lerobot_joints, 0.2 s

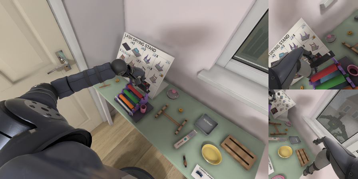R joints -51 53 36 138 58 -37 2, 378 -329 228, 32 12 -94, 88 32 34, 96, tips 15 -12 123, 24 105 125, 7 107 126, -10 40 65, -21 39 60. L joints 22 54 -32 109 41 -58 23, 538 285 149, 7 1 -100, -96 25 -7, 18, tips 15 -30 124, 24 -63 125, 7 -63 125, -10 -43 56, -22 -42 51. Torso joints 798. Base. Head 33 51. Camera 114 41 703, 52 34 -78, 54 -84 0
{"right_j1.pos": -51.0, "right_j2.pos": 52.9, "right_j3.pos": 36.0, "right_j4.pos": 138.4, "right_j5.pos": 58.1, "right_j6.pos": -36.6, "right_j7.pos": 2.0, "right_grip.pos": 100, "right_thumb_x.pos": 15.3, "right_thumb_y.pos": -12.1, "right_thumb_z.pos": 123.0, "right_index_x.pos": 24.1, "right_index_y.pos": 105.0, "right_index_z.pos": 124.6, "right_middle_x.pos": 6.6, "right_middle_y.pos": 106.5, "right_middle_z.pos": 125.6, "right_ring_x.pos": -9.6, "right_ring_y.pos": 40.1, "right_ring_z.pos": 65.5, "right_little_x.pos": -21.5, "right_little_y.pos": 39.0, "right_little_z.pos": 59.6, "left_j1.pos": 21.6, "left_j2.pos": 53.7, "left_j3.pos": -31.7, "left_j4.pos": 109.1, "left_j5.pos": 40.6, "left_j6.pos": -58.0, "left_j7.pos": 22.8, "left_grip.pos": 18, "left_thumb_x.pos": 14.5, "left_thumb_y.pos": -30.5, "left_thumb_z.pos": 124.1, "left_index_x.pos": 23.9, "left_index_y.pos": -62.9, "left_index_z.pos": 125.1, "left_middle_x.pos": 6.8, "left_middle_y.pos": -63.3, "left_middle_z.pos": 125.0, "left_ring_x.pos": -9.8, "left_ring_y.pos": -42.9, "left_ring_z.pos": 56.0, "left_little_x.pos": -21.9, "left_little_y.pos": -42.2, "left_little_z.pos": 50.9, "t1.pos": 798.1, "forward.pos": 0.0, "left.pos": 0.0, "turn_left.pos": 0.0, "pan.pos": 33.0, "tilt.pos": 51.5}

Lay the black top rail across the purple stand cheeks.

{"right_j1.pos": -51.0, "right_j2.pos": 52.9, "right_j3.pos": 36.1, "right_j4.pos": 138.4, "right_j5.pos": 58.2, "right_j6.pos": -36.5, "right_j7.pos": 2.0, "right_grip.pos": 100, "right_thumb_x.pos": 15.4, "right_thumb_y.pos": -12.1, "right_thumb_z.pos": 123.0, "right_index_x.pos": 24.1, "right_index_y.pos": 105.9, "right_index_z.pos": 124.2, "right_middle_x.pos": 6.6, "right_middle_y.pos": 106.7, "right_middle_z.pos": 125.6, "right_ring_x.pos": -9.6, "right_ring_y.pos": 40.2, "right_ring_z.pos": 65.4, "right_little_x.pos": -20.9, "right_little_y.pos": 39.0, "right_little_z.pos": 59.2, "left_j1.pos": 21.7, "left_j2.pos": 53.7, "left_j3.pos": -31.7, "left_j4.pos": 109.1, "left_j5.pos": 40.6, "left_j6.pos": -58.0, "left_j7.pos": 22.8, "left_grip.pos": 21, "left_thumb_x.pos": 14.5, "left_thumb_y.pos": -28.5, "left_thumb_z.pos": 124.1, "left_index_x.pos": 23.9, "left_index_y.pos": -64.9, "left_index_z.pos": 125.1, "left_middle_x.pos": 6.9, "left_middle_y.pos": -65.3, "left_middle_z.pos": 125.0, "left_ring_x.pos": -10.1, "left_ring_y.pos": -42.4, "left_ring_z.pos": 55.9, "left_little_x.pos": -21.4, "left_little_y.pos": -41.7, "left_little_z.pos": 51.2, "t1.pos": 798.2, "forward.pos": 0.0, "left.pos": 0.0, "turn_left.pos": 0.0, "pan.pos": 32.8, "tilt.pos": 51.5}
